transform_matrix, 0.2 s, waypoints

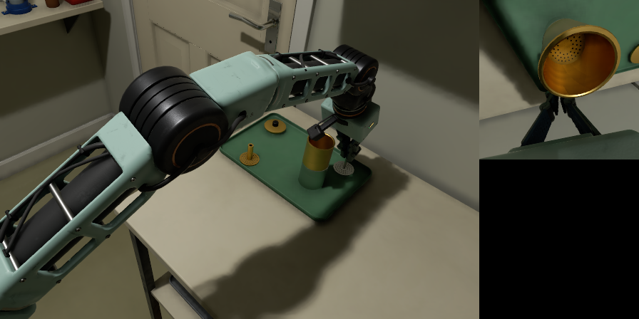R 790 -74 62, 41 0 -91, 0 100 0, 5. Base. Camera 141 -326 629, 54 49 -69, 71 -70 5
matrix: -0.912 -0.002 0.410 0.790 -0.001 1.000 0.004 -0.074 -0.410 0.003 -0.912 0.062; gripper: 0.005
base: 0.000 0.000 0.000

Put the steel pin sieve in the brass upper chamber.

matrix: -0.913 -0.003 0.409 0.789 -0.001 1.000 0.004 -0.074 -0.409 0.003 -0.913 0.078; gripper: 0.000
